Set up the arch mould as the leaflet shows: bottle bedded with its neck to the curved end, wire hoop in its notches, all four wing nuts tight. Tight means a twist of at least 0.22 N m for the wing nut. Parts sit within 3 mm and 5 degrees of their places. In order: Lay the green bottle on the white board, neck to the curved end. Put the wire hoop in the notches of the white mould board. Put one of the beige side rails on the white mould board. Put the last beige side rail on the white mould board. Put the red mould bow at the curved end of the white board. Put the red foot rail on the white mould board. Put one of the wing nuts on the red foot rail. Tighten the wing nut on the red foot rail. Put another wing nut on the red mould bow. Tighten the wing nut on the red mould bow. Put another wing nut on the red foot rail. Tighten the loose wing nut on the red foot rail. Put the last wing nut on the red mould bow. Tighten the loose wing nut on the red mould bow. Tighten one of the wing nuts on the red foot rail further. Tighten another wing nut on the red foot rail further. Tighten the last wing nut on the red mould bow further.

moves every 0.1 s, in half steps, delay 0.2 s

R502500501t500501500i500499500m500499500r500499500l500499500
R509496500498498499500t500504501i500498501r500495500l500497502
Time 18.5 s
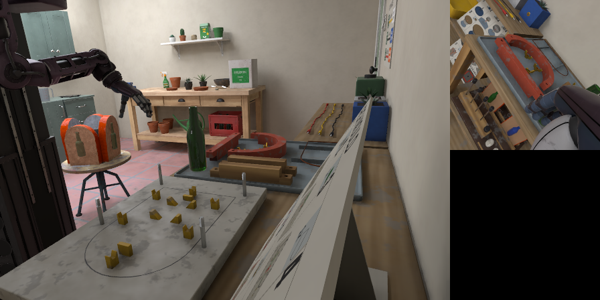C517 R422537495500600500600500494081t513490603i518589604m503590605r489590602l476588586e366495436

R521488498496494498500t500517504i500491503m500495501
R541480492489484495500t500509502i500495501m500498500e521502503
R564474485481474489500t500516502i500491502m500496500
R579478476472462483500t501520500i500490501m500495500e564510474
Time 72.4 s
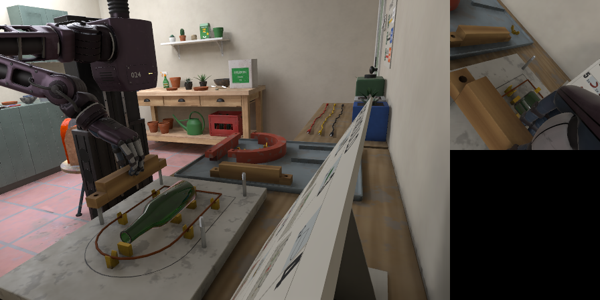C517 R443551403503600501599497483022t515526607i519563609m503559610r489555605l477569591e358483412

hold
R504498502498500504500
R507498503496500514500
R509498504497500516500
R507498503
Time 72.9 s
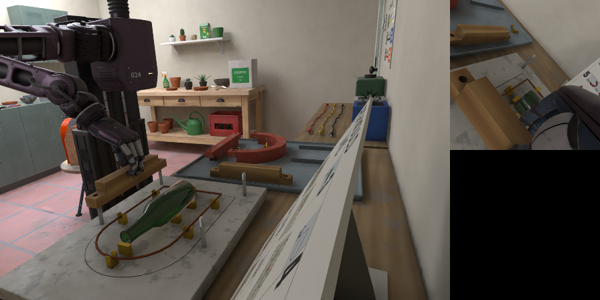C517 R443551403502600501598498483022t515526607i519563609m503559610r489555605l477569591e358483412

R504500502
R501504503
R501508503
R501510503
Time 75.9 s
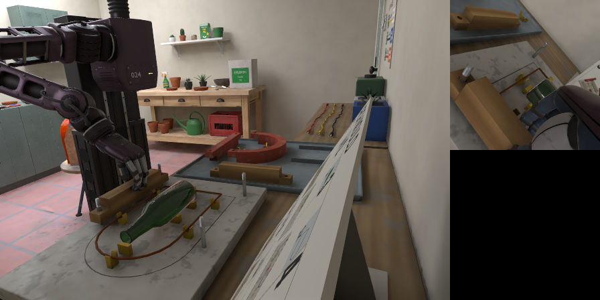C517 R444560403498600500598502483022t515525607i519562608m503558610r489555605l477569591e363486409

hold
hold
hold
Rt496505498i500494499m500494498r501495499
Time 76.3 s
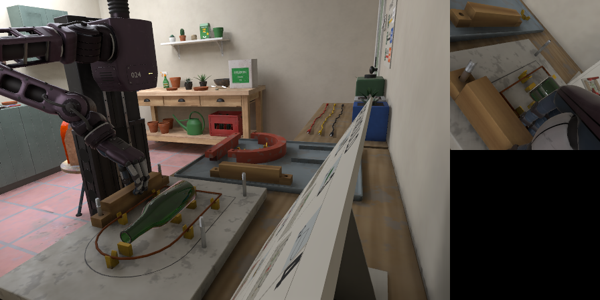C517 R444562403498600500598502483022t515525607i519562608m503558610r489555605l477569591e363486409

Rt500501500i500499500m500499500r500499500
Rt500499500i500502500m500502500r500502500l500502500
Rt500498500i500505500m500505500r500505500l500504500
R499490502t499494498i499507498m501508498r500510499l500508499
R502480501500498500500t498484496i499512497m501511497r501512498l500513496
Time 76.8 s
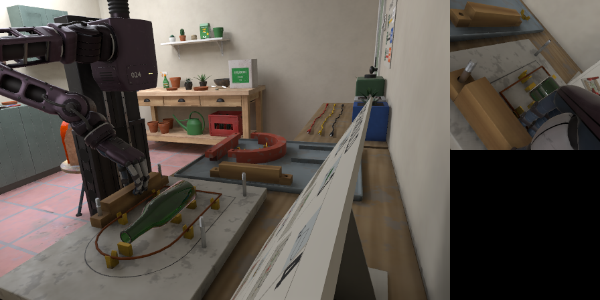C517 R444563403498600500598502483026t516522607i519562608m502558610r489555605l477570591e363486409

R513462499500494500500t498487497i499506497m501508497r501511498
R528448495500490500500t498493499i499501499m500504498r501506498l500505498
R554440491500482500500i500496500m500500499r500502499l500499500
R578442487500472500500t499502500m500498499l500496502
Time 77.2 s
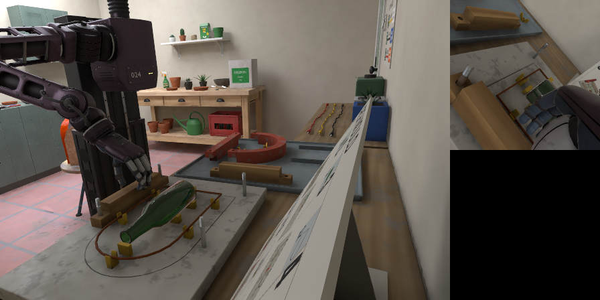C517 R445559403498600500599502484047t514511605i518572606m503569607r489567603l476583589e363486409

R603450491500460500500r500499500
R622460497500452500500i500499500l500494503
R632472513500446500500l500493502e631514471
R634482525501442498500l500493502
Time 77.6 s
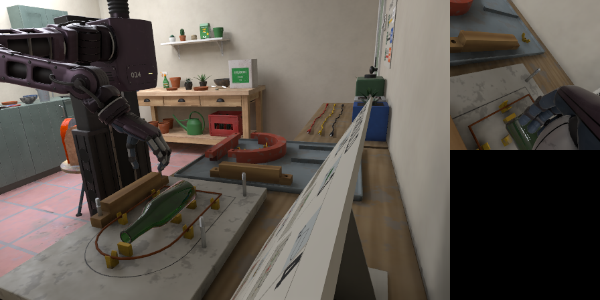C517 R461547401498600500600502505045t513511604i518569606m503568605r490569602l476580590e378488404

R632488537499438497500
R627494548499436497500l500498500
R615500562499432497500
R603506574501430498500l500499500
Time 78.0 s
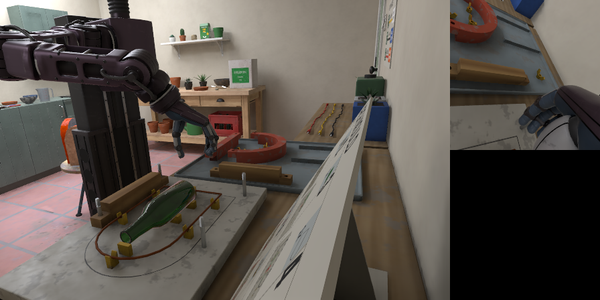C517 R483544405498600500592502538044t513511604i518568606m503568605r490568602l476573592e399490402

R588516587501428498500l500498500
R571526597499428497500e621518554
R549540596499432497500
R531550588498440499500
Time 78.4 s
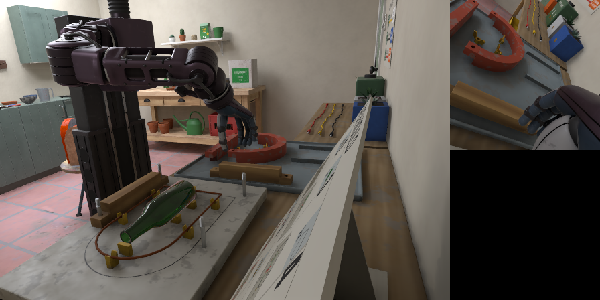C517 R506546420499600501561500579044t513511604i518568606m503568605r490568602l476570592e432496411

R513554569500454500500e553518543
R503550547500468500500e534514531
R498536525500484500500
R497522512500494500500
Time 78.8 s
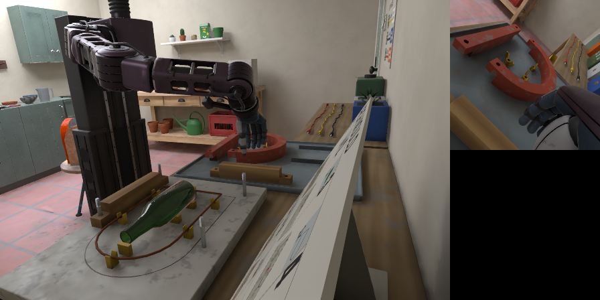C517 R511554435500600500530500595044t513511604i518568606m503568605r490568602l476570592e442499419

R498510504
hold
hold
hold
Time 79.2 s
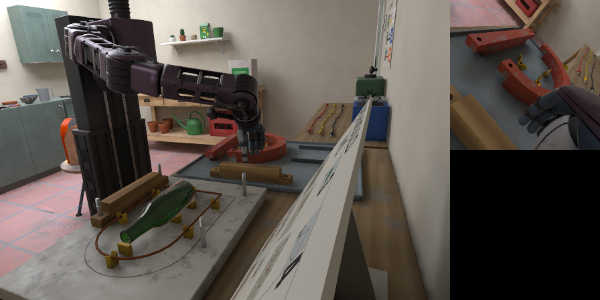C517 R511560438500600501523499597044t513511604i518568606m503568605r490568602l476570592e445501421

hold
hold
R498498504
hold
R498498504
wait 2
R499502502
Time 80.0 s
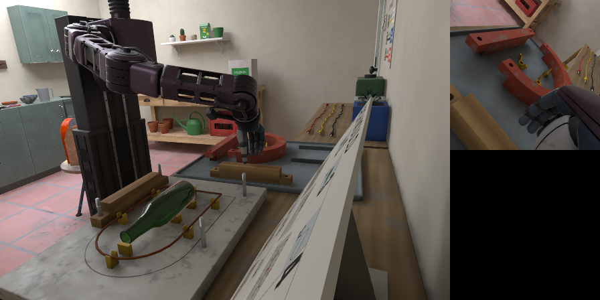C517 R510560438500600501523499597044t513511604i518568606m503568605r490568602l476570592e444501421

R499508502498500499500
R499516502
R499524502498498499500
R501528503
R501530503
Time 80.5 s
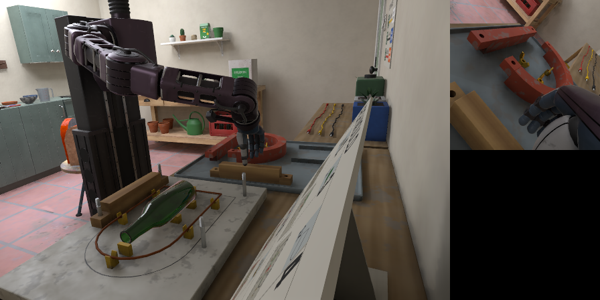C517 R510562438500600500523500597044t513511604i518568606m503568605r490568602l476570592e444502421

R501522503
R499514502
hold
hold
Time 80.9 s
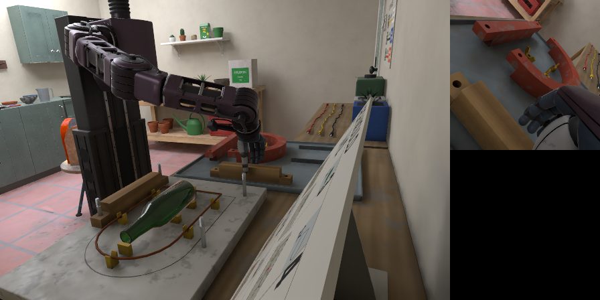C517 R511567438500600500522500597044t513511604i518568606m503568605r490568602l476570592e446505424

R499500502
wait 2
Rt501513500i500488499m500490500r500489500
Rt501517501i501493501m499493502r498492502
Rt501517500i501493501m499493502r498492502
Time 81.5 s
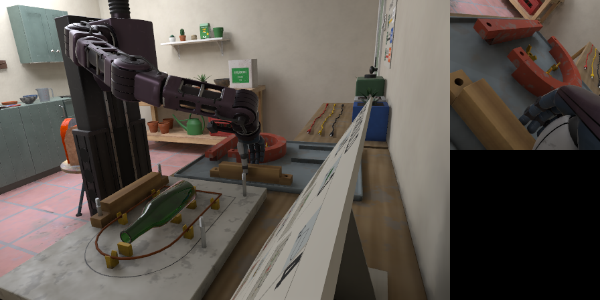C517 R511568437500600500522500597044t513511604i518568606m503568605r490568602l476570592e446505424

Rt502515499i500493500m500493501r499492501
Rt502521496i500493501m500491500r501490499
Rt502525494m500491500r501489498
Rt502529491i500493500m500490499r502488497l501500500
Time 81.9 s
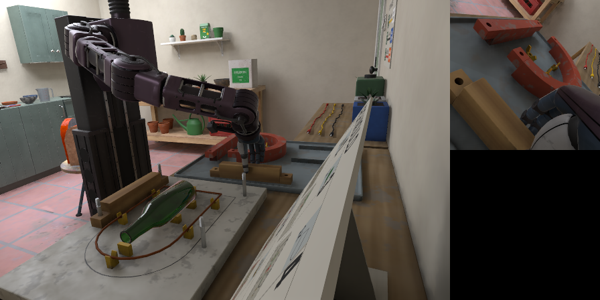C517 R511567438500600500522500597024t514524606i519562607m503559608r488557604l476570592e446505424

Rt500529491i499489499m501489498r502487496
Rt498528490i499487498r502489496
Rt496527490m501489497
hold
hold
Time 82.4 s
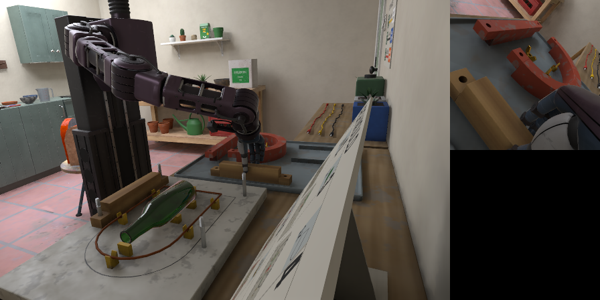C517 R511567438500600500522500598022t515525607i519562608m502558609r489555604l477570592e446505424

R499492502
R499480502500502500500
R502458496500504500500
R503440488500510500500
R507430470498522499500e482458472
R508434449500534500500
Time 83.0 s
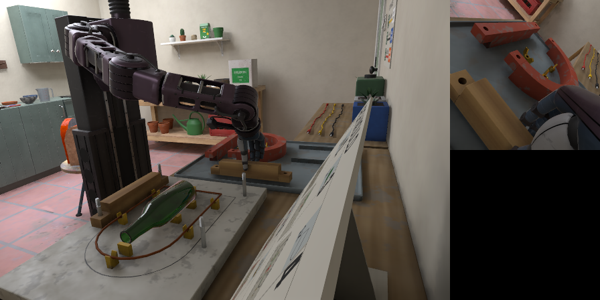C517 R511564437500600500523500597022t515525607i519562608m502558609r489554604l477570592e445504422

R508442427500548500500
R506452413500558500500
R499460403500564500500
R492466405501564498500
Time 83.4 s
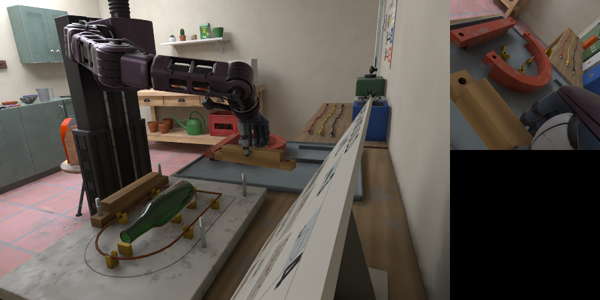C517 R512552428500600500542500591022t515525607i519562608m502558609r489554604l477570592e441497417

R486470408498564499500e450476469
R480472412498564499500e450476469
R473474418498566499500e441474469
R466478424500566500500e438476472
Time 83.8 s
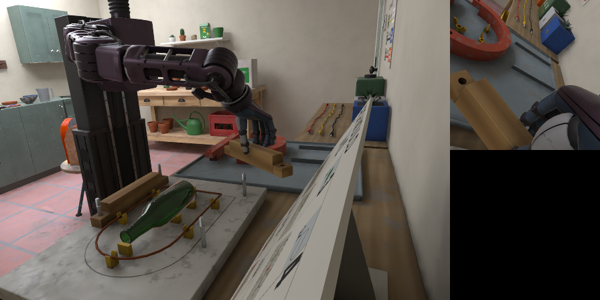C517 R511545409500600500576500565022t515525607i519562608m502558609r489554604l477570592e433493411

R460480427500566500500e434474475
R456486432500564500500e442476478
R456494441499560497500e445480482
R457502450499556497500e449486486
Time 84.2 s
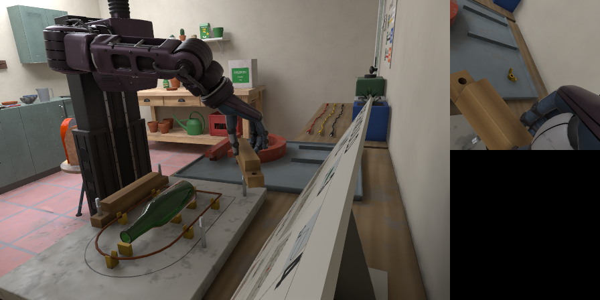C517 R506541393499600500597501526022t515525607i519562608m502558609r489554604l477570592e422488406

R463514466500544500500e462492492
R470520478500532500500e474494495
R484520491500518500500e490502498
R493516497
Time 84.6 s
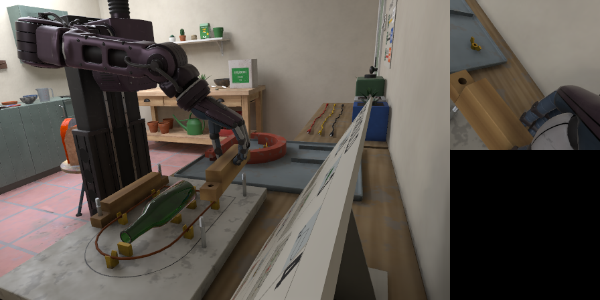C517 R498542383500600500599500489022t515525607i519562608m502558609r489554604l477570592e412485403

hold
hold
hold
hold
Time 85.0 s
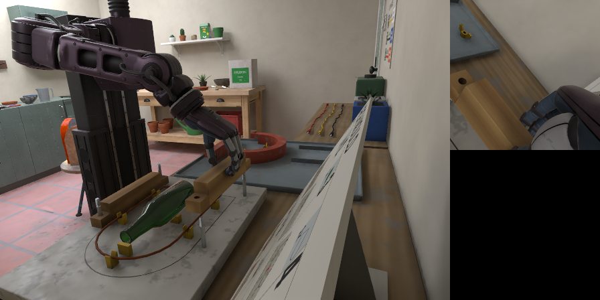C517 R495546381500600500598500481022t515525607i519562608m502558609r489554604l477570592e410485403

hold
R500500504
R501502503
R501506503
R502506501503498499500
R503506503
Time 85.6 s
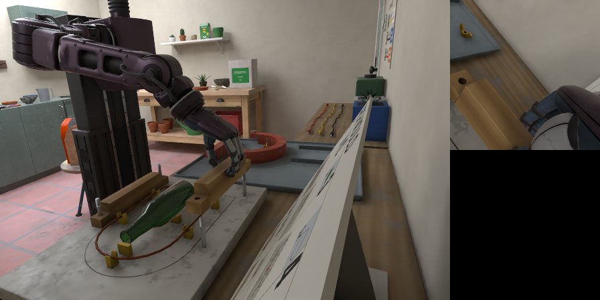C517 R496546381500600500598500481022t515525607i519562608m502558609r489554604l477570592e411485403

R503504503
hold
hold
hold
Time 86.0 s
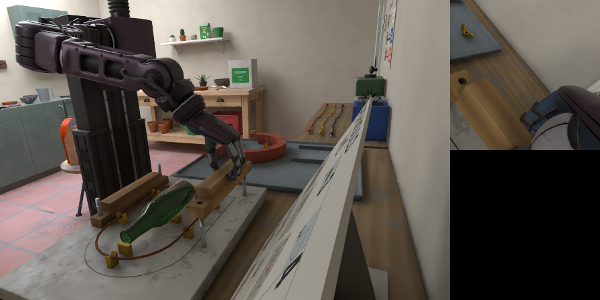C517 R496548381500600501598500482022t515525607i519562608m502558609r489554604l477570592e412487403

hold
R497498501503500499500
R497502501
R497506501502500496500
R498508504500500496500
R497508503501500494500
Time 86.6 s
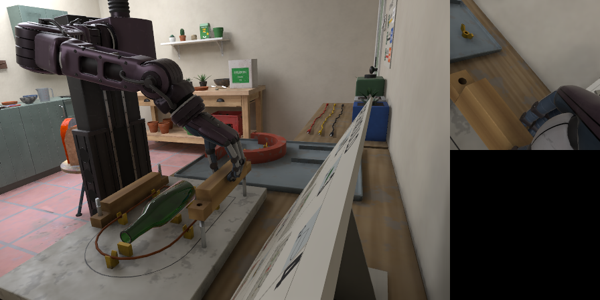C517 R496548381501600502598500482022t515525607i519561608m502558609r489554604l477570592e411487403

R497506503501500494500
R497508503501500494500
R497510503
R497510503
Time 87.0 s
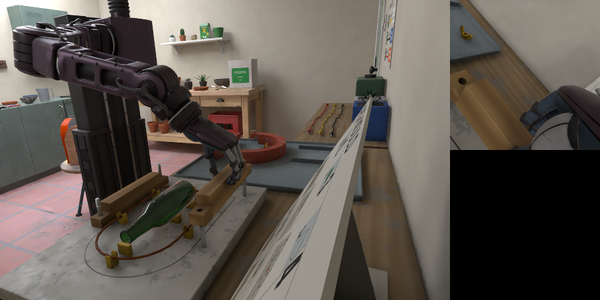C517 R496550381505600503598496482022t515525607i519561608m502558609r489554604l477570592e410489403

R498508504
R498508504
R498508504
R498508504
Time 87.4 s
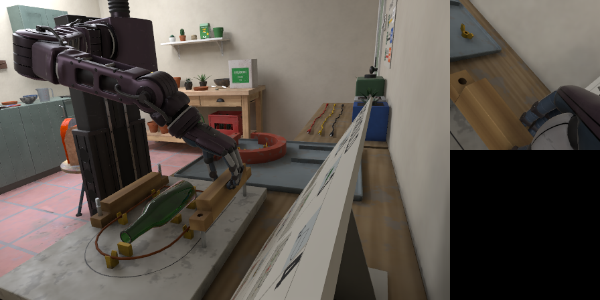C517 R496552381506600503598495482022t515525607i519562608m502558609r489554604l477570592e410490403

R498508504
hold
hold
hold
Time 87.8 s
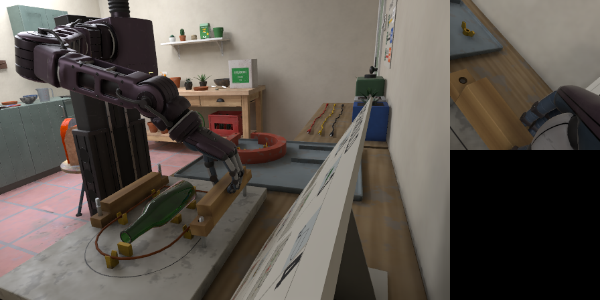C517 R496554381506600503598495482022t515525607i519562608m502558609r489554604l477570592e410491403

R498500504497500501500
R500504504495500502500
R502508505492500503500
R502510505
R500510504
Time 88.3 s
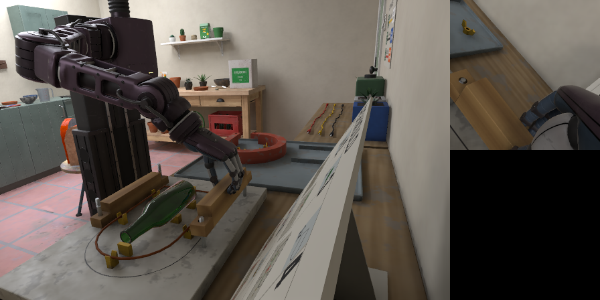C517 R496555381506600502598495482022t515525607i519562608m502558609r489554604l477570592e410491403

R501510503
R501510503
R501510503
R498510504
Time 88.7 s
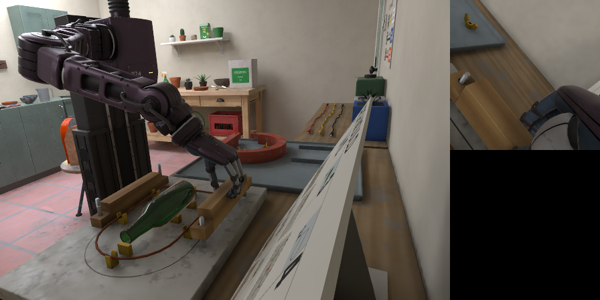C517 R496557381505600499598495483022t515525607i519562608m502558609r489554604l477570592e411492404

R498508504
R499508502
R501510503
R500510504
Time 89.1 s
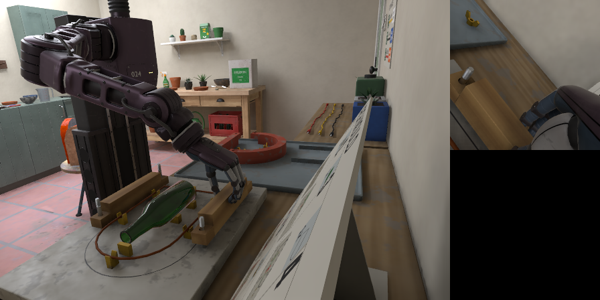C517 R496560381505600499598495482022t515525607i519562608m502558609r489554604l477570592e412493404

R498510504
R499508502
hold
hold
